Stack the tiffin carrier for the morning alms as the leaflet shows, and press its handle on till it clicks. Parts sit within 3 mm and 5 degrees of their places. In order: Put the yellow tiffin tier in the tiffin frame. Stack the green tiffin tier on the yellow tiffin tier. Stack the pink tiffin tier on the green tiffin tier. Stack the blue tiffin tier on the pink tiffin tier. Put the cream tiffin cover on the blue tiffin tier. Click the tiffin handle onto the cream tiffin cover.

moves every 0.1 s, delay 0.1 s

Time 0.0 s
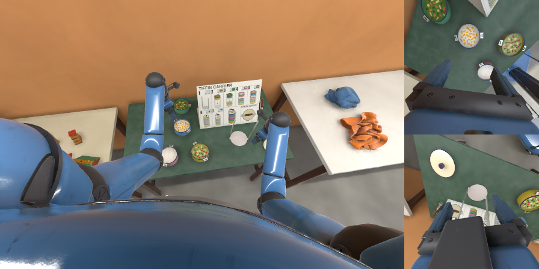C561 R579684348504598521419515444094e559645259 L457669380505600508553504415094e450638300

hold
R494503500501496500500 L498499498503500500500
R484508500502491499500 L496498496508499501500
R473514500503484497500 L494498494512498502500
R463519499503476496493 L492498493515498502500
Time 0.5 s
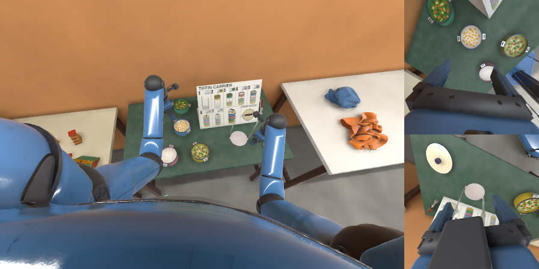C561 R572687348503597524428519433094e557646256 L455668378504598519554514417094e449641293

R459520500504471495500 L493498493513498502500
R460519501504469494486 L495498495509499501500
R464516502504468494500 L497499498506499501500
R468515502504468493482 L498500499504499501500
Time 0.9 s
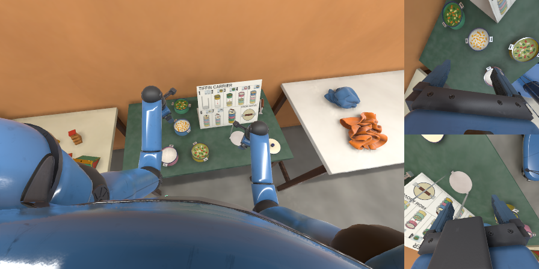C561 R555696349499596530468528409080e554647252 L453668377502594534556527422094e449645284

R472512502504468492500
R475510502503468492490
R478508502502469492500
R481505503502469492491
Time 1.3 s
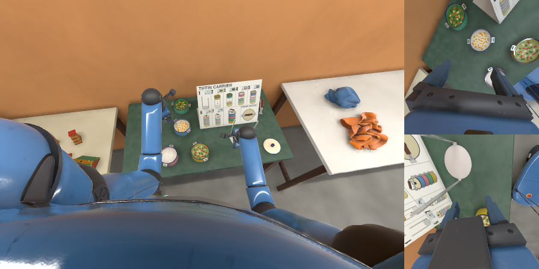C561 R545700350496595532512532406062e552647251 L453668376501593536556529422094e449645283

R483504503503468491500
R484503503503468491492
R484503503502468491500
R484502503502468492494
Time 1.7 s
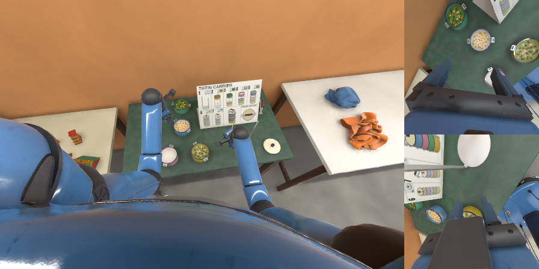C561 R537702352494594533559530425045e551647252 L453668376501593536556529422094e449645283

R484503502502469492500
R484503501503469492496
R483503502503468493500
R483503502503468493497
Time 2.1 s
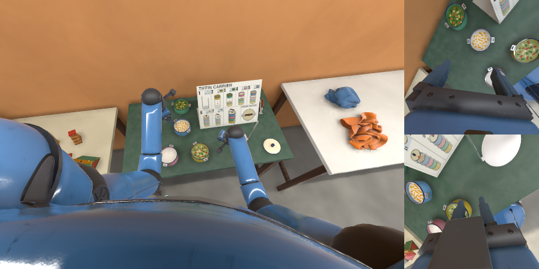C561 R529704353489594532592522469035e549646255 L453668376501593536556529422094e449645283

R482503502503468494500
R481504501504468494500
R482503501504468494500
R481503500504469495500
